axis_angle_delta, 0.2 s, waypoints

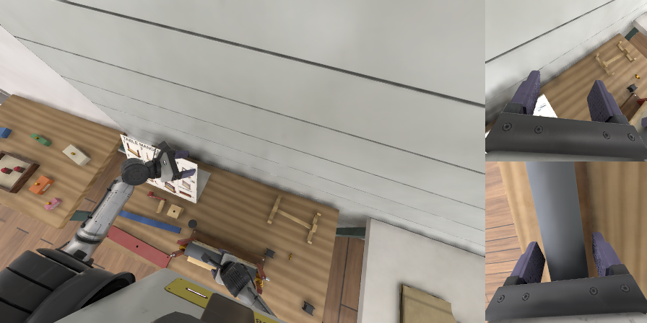R 60 65 173, 0 46 -89, 100 0 0, 69. L 357 292 392, 60 -61 -52, -71 -70 0, 70. Base. Camera 212 19 1002, 34 13 -93, 35 -94 0

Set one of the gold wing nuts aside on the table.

right position: 0.0 -0.1 0.0; rotation: -0.99 0.13 -0.01 0.3; gripper: 7.1
left position: 0.0 0.0 0.0
base: 0.0 0.0 0.0
